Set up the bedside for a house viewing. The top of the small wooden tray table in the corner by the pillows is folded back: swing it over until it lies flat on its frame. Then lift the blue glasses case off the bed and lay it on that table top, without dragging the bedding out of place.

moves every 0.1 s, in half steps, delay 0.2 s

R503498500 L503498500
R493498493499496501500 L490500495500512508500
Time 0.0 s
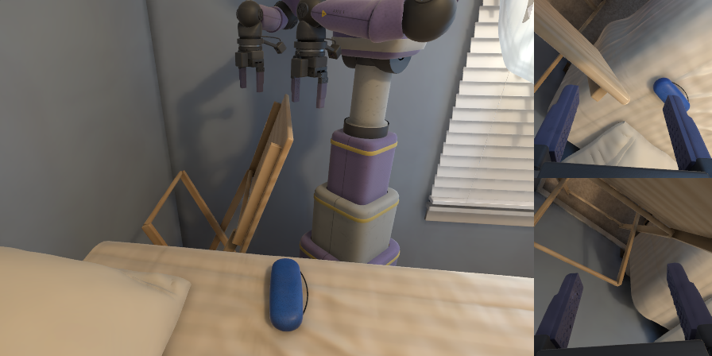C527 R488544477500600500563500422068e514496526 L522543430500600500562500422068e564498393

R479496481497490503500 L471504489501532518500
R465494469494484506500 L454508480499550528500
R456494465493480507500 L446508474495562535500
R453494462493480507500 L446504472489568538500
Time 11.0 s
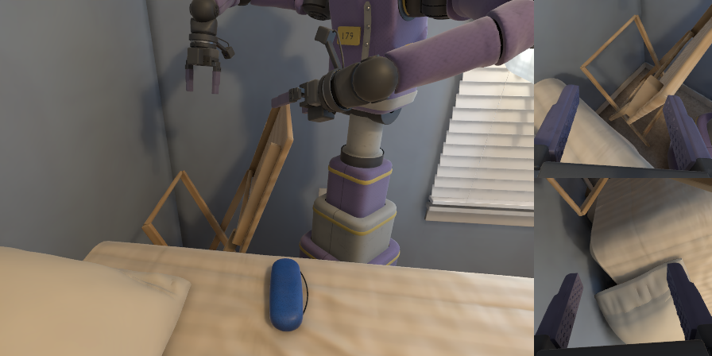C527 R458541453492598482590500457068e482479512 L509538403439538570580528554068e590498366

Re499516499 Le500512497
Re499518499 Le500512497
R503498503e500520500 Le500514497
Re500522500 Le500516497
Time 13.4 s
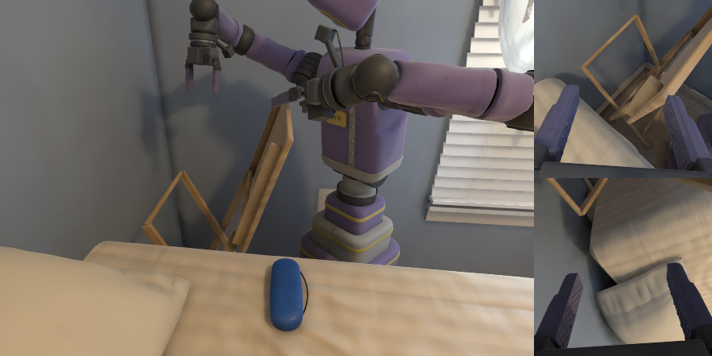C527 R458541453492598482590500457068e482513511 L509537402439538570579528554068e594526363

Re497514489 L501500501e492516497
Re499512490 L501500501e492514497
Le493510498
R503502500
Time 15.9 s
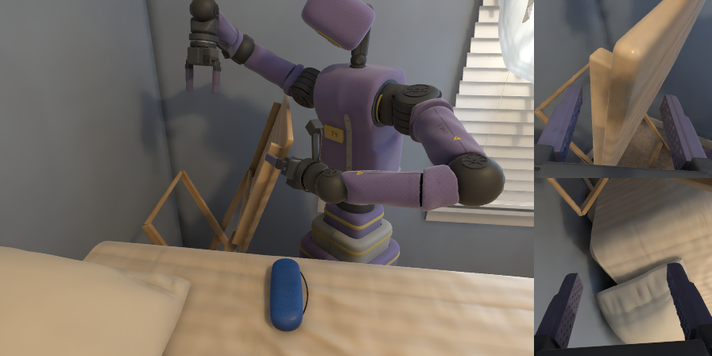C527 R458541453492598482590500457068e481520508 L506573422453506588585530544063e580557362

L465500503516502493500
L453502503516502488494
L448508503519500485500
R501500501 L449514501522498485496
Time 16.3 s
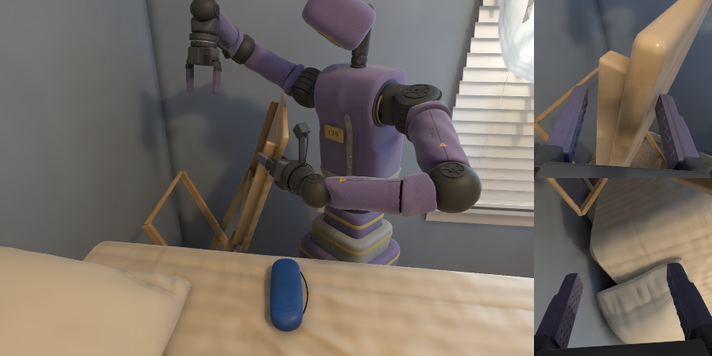C527 R458541453492598482590500457068e481520508 L499573423455499589586525544055e573562364

L452522502522498488500
L456528500522496488500
L458534502522494488500
L460536502519492488496
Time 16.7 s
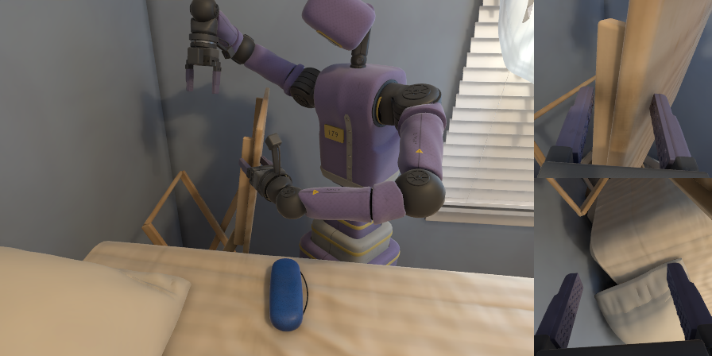C527 R458541453492598482590500457068e481520508 L488576424455489589588508546046e562567368

L462536503522490488500
L462534503524490488500e465530541
L466530502526488489500
L470524501527486491500
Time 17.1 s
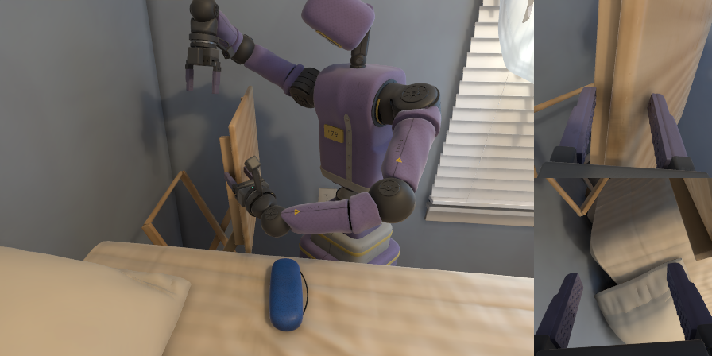C527 R458541453492598482590500457068e481520508 L478584424449479583586491551042e555575376

L476514501524488491500
L483508502519488491500
L493502501511492495500
hold
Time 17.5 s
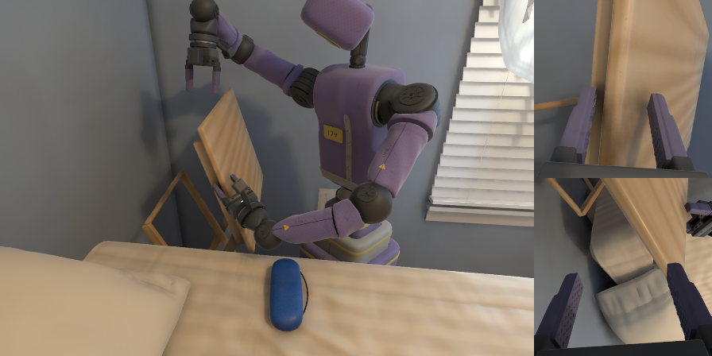C527 R458541453492598482590500457068e481520508 L471590424440468573580474554042e550581385

L506496500500500500500
hold
R501500499499500501500 L506496500500500500460
R498500486490496504500 L503496500499500499460
R494502470481490507500 L499494501497500494464
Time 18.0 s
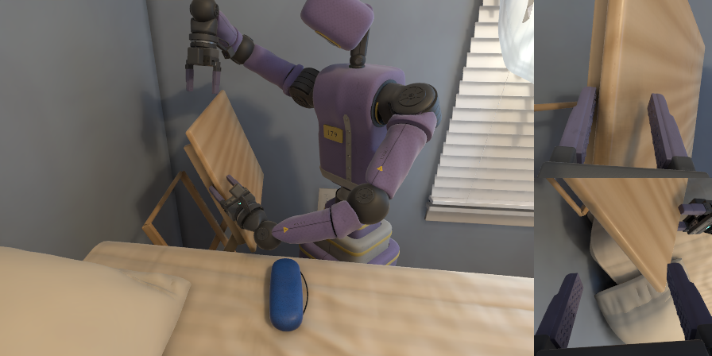C527 R458541453492598482590500457068e481520508 L469590424436466569577469556042e550583386

R490506460476486506500 L487496501496498493500
R489508453471484508500 L479498498496498490500
R489510450470484509500 L476500498496496487500
R487510449469484510500 L475500499496494487500
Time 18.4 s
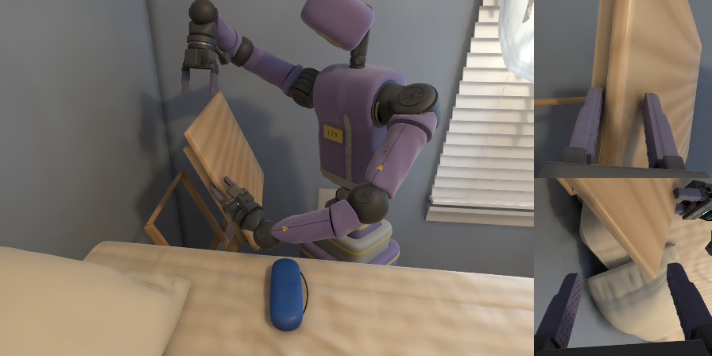C527 R456542448490596472592499461068e481522508 L468591424436469570576466554032e549582386

R489512450469484510500 L475504499496494487500
R489514450469484510500 L476504501495494486500
R489516450469484508500 L476506501493494484500
R490518452469484508500 L477506499495494486500
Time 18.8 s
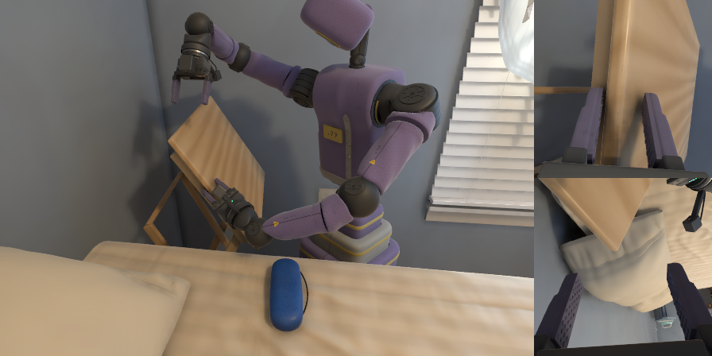C527 R452545436489584448597498475068e479526509 L462593424433478571572455553031e545579387

R490516457473486509500 L480506499496494487500
R492514466477488508500 L484504501496494490500
R499508482 L492500500
R503500494496498501500
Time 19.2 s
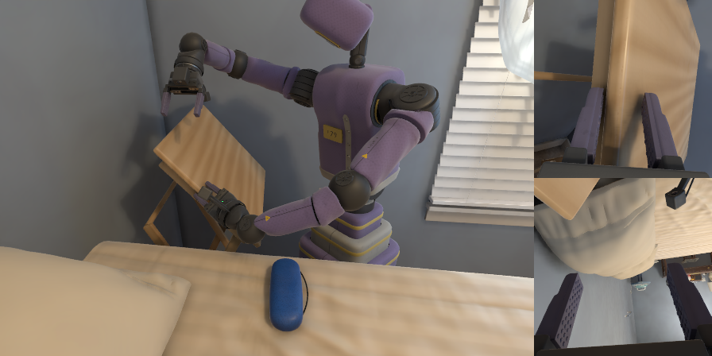C527 R449549425491570429599499487068e477531508 L457596424431489572565446554031e541576390

hold
hold
hold
hold
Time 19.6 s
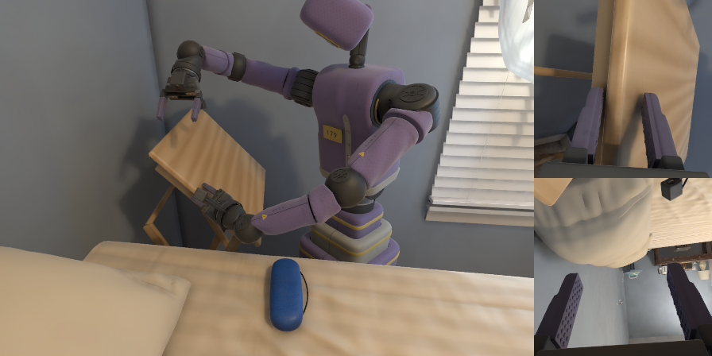C527 R448550423492566425600500490068e477532508 L455597424431490571563444554031e540576391

L501492499
Re497502491 Le499502487
R506496500e496506490 Le501508480
Re495512489 Le502514482
Re495516489 L501492501e503514483
Re493518487 L501492501494496503500e502516482
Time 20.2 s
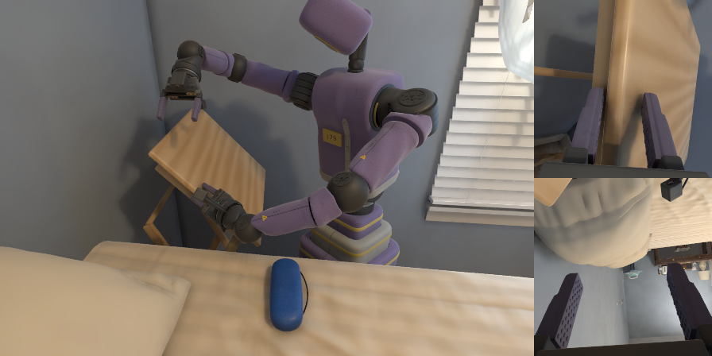C527 R448550423492566425600500490068e477533508 L455597424430491571563444554030e540576388

Re493520487 L503492500e502518479
Re493522484 Le502520479
Re493524484 Le499522479
Re492524483 Le499522479
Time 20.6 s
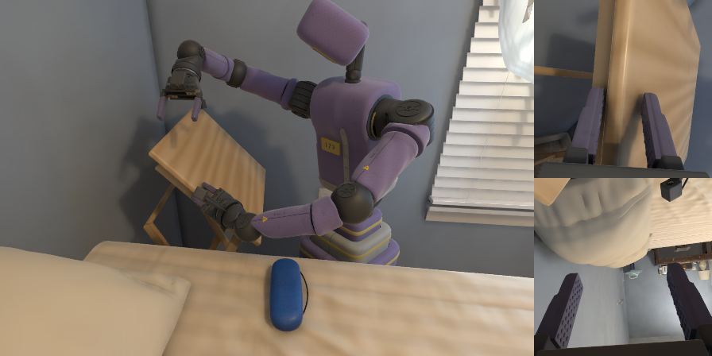C527 R448550423492566425599500490068e476537507 L455596424430491571562444554030e541580383

Re493526481 Le498522480
R504496502e493526481 Le496522482
Re492524480 Le496522482
Re494524479 Le495522483
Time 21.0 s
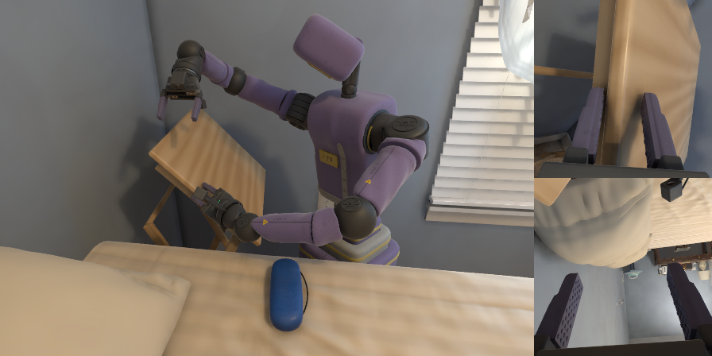C527 R448550423492566425599500490068e475542504 L455596424430491571562444554030e542585377

Re494524479 Le493522484
Re492524477 Le493522484
Re494524476 Le492522486
Re494524476 Le492522486
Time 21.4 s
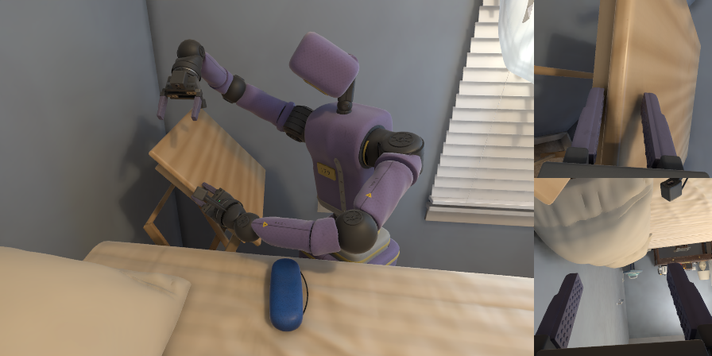C527 R448550423492566425600500490068e475548501 L455596424430491571562444554030e542589373

Re494524476 Le492520486
R504500499e495522474 Le490520487
Re495522474 Le490520487
Re495522472 Le490518490
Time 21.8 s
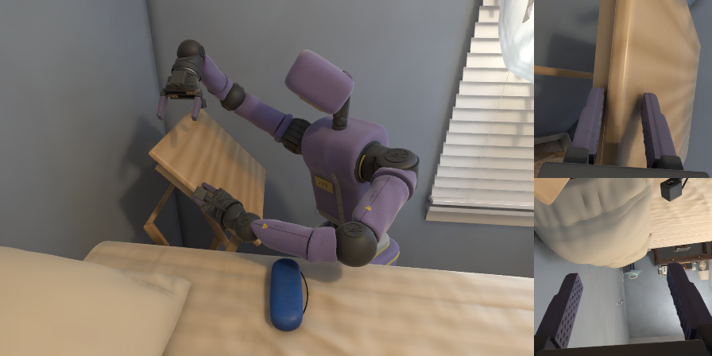C527 R448550423492566425600500490068e474553498 L456596424430491571562444554030e541594369

Re496520473 Le490516490
Re498518474 Le492514491
Re498514477 L501496499e492512494
R503500500e498512480 Le493510496
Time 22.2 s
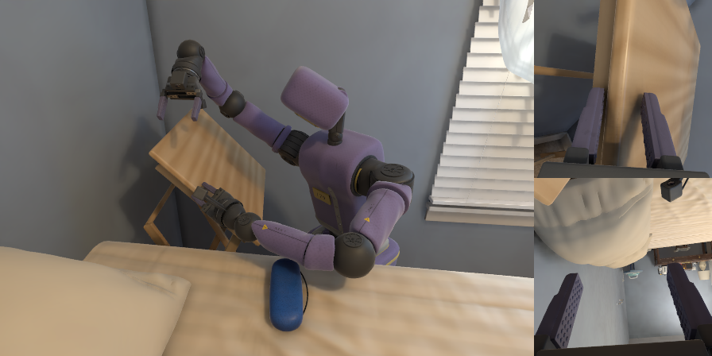C527 R448550423492566425600500490068e474557493 L456596424430491571562444554030e540598366

Re498510483
hold
R504502499e497506489 L501496501e496504501
hold
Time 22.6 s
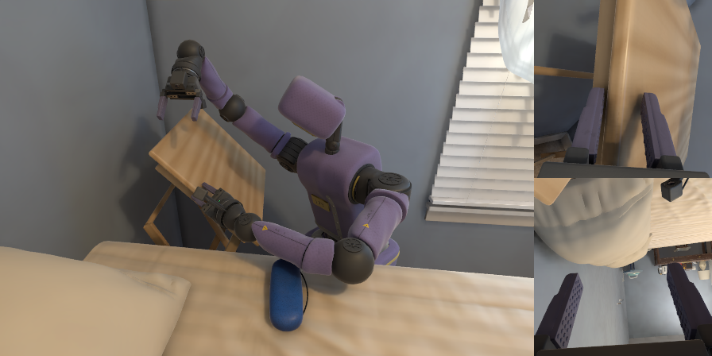C527 R448550423492566425600500490068e474560490 L456596424430491571562444554029e539599364

R503500500
hold
hold
hold
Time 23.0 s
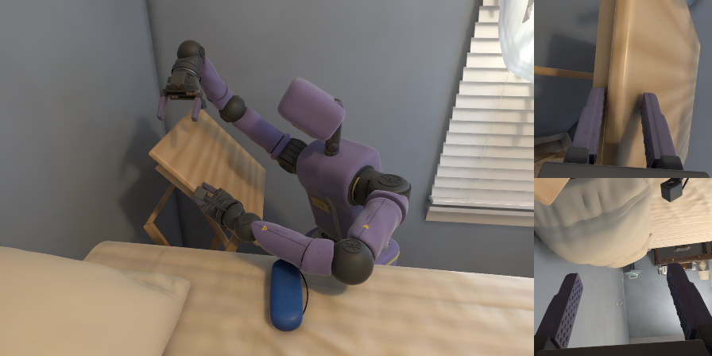C527 R448550423492566425600500490068e474560490 L455596424430491571562444554029e539600364

L492504500494494500500
L480510499492492494500
L475514499490492487500
L475518499493494481500
L474522502495498480500
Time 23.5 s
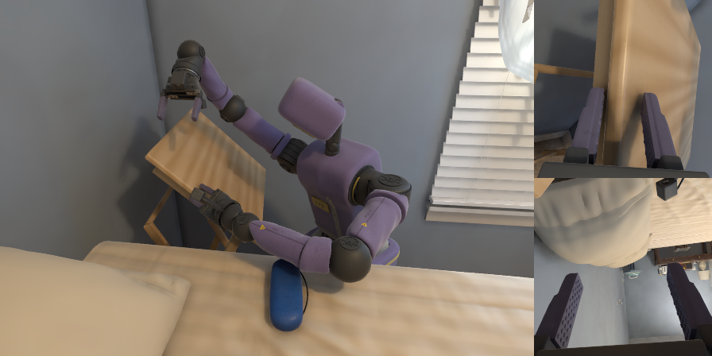C527 R448550423492566425600500490068e474560490 L453598424429495570559442556030e537598365

L476524504495500477500
L479528506495500474500
R503500500 L480530499496498476500
L490518498
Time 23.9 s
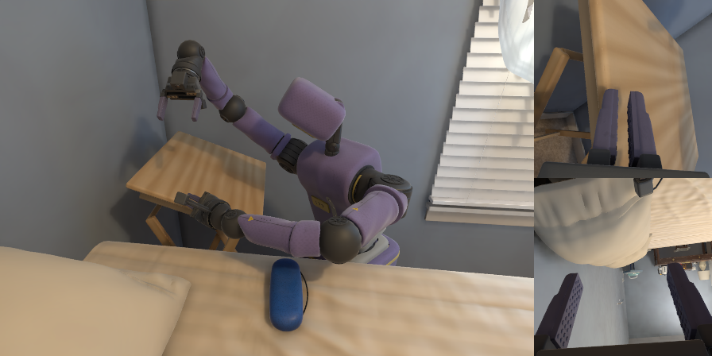C527 R448550423492566425600500490068e474560490 L447603424429509569548434558001e532589369

L499504499
hold
hold
R516500485504500499500 L520486478498500507510
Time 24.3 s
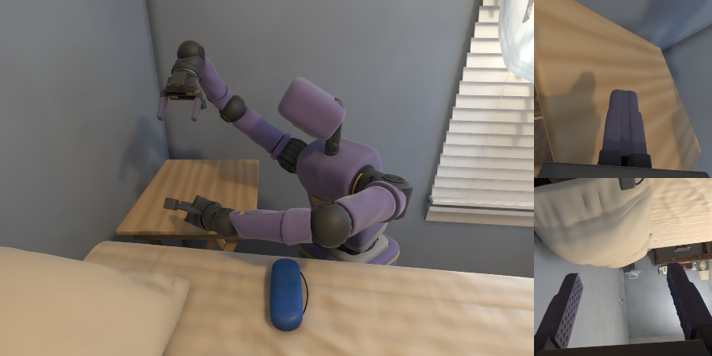C527 R448550423492566425600500490068e474560490 L444607424430518569540430559000e529585373

R529504470509500497500e495498469 L537472451495500513509
R542506457510498496500e491502459 L549466432494498517500
R548510452510498496500 L554466424491498520504
R551516449510498496500 L559468420491498520500
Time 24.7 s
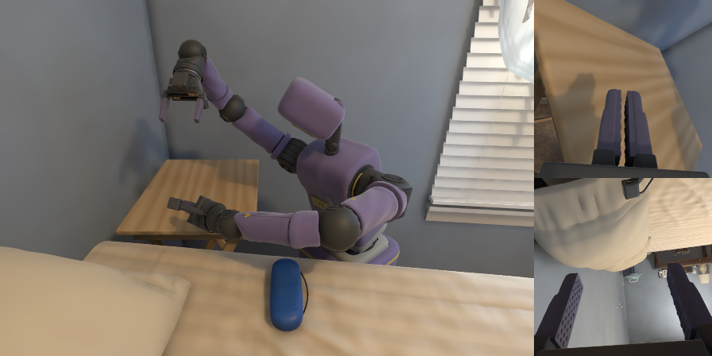C527 R451551419493568427600500490068e474559487 L447604419429516568543433561008e534585368

R551518449511498495500 L560470418490498518505
R551522449511498495500 L562474417490498518500
R554526449510498496500 L564480417488498517506
R555530448510498496500 L567486417487498515500e570496483
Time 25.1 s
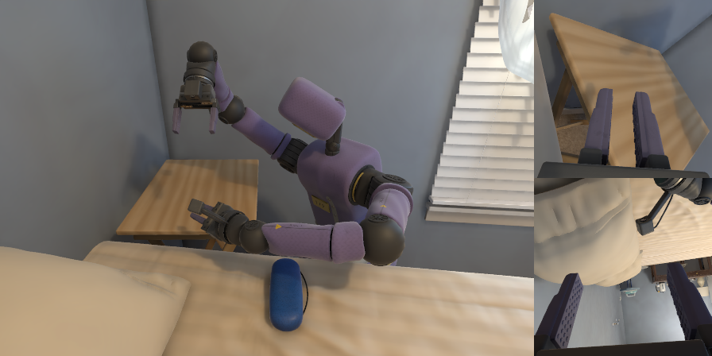C527 R461554408497574433600497491068e474558479 L459597401425510566550444566017e550584359

R555532448511498495500 L570488417485498514506e570498489
R554536449510498493500 L576492420483496511500e570504492
R552538450510498493500 L578500423481494509507e571508499
R552540450510498496500 L583504430480494505500e569506503
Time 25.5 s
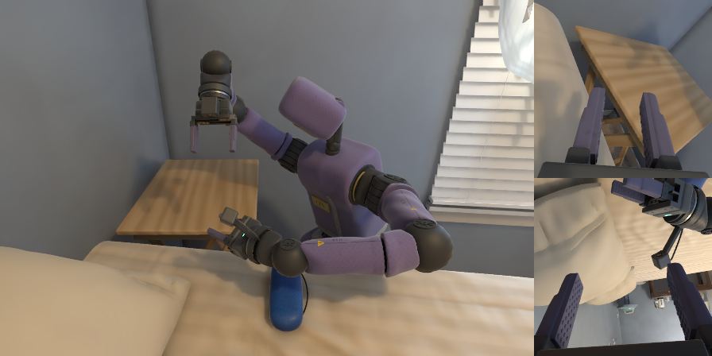C527 R473561396500580440599494492068e475556470 L474594383423507563555457572029e567583354

R552544450510498496500 L587508434479492501508e571510508
R552546453511498495500 L592514443476492498500e576512516
R551548455511498495500 L595520452473490492508
R546550456509498495500 L591524466471488486500
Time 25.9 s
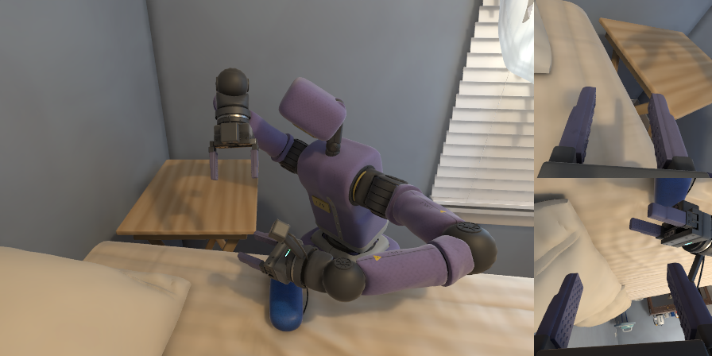C527 R485570384504585447599490493068e478557459 L492595366419513557552471580044e585585355

R544550459509498495500e521516447 L586528477472486482507
R541550461510498496500e525516448 L573528486472484479500
R538552464510498496500e525522448 L558528492474484475506
R535552467509498495500 L545528496475486474500
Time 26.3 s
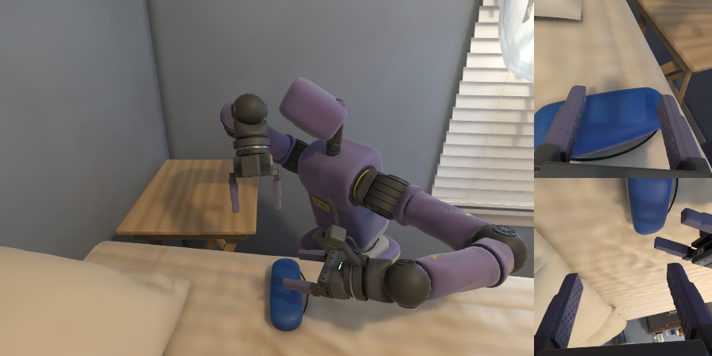C527 R495582373509589455599487493068e483559447 L512600357416530545542485589059e602591361

R530548471509498495500 L534528498478486474504
R526544478507498496500 L521524499481486477500
R520536484506498497500 L511518500485488481500
R510518493 L504508502492494488500
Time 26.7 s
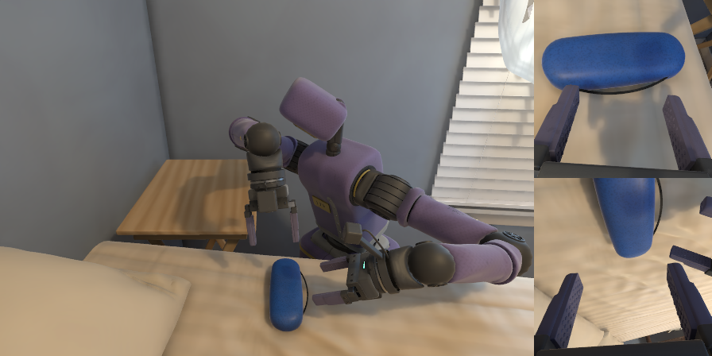C527 R503593365512592462598484493068e488564437 L522607356419552527529495595068e609598366

R504504502 L503500503496498496500
hold
L500498503
hold
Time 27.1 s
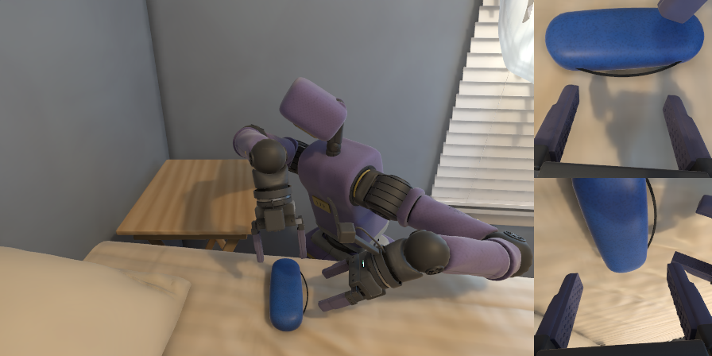C527 R506599363514593465598483494068e490566434 L524610355423562519524500597068e610598367

hold
R500498506
R497498508 L500498506
hold
hold
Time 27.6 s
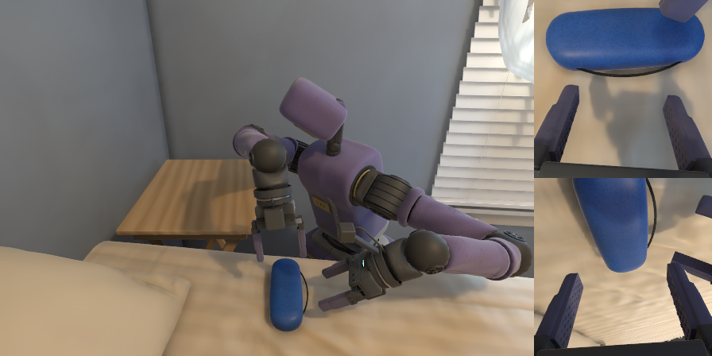C527 R506598363514593465598483494068e490566434 L524610355423561518524500597068e610598367

L500498503
hold
R501504501501500499500
R502516493506500497500
R503530486507498496500
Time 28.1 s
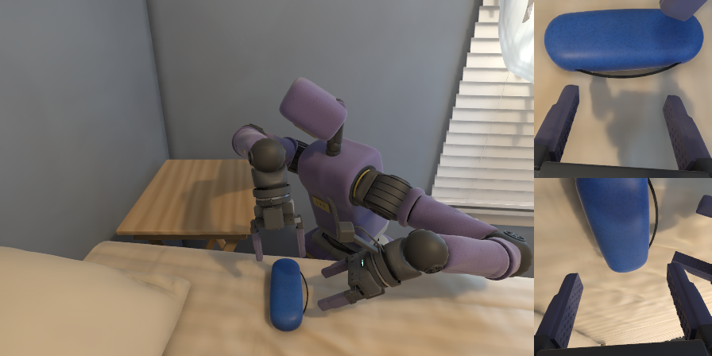C527 R505598363514593465598483494068e489566434 L523610355423561518524500597068e610598366

R506540486509496495500
R507542487510496496500
R507540493
R507536499
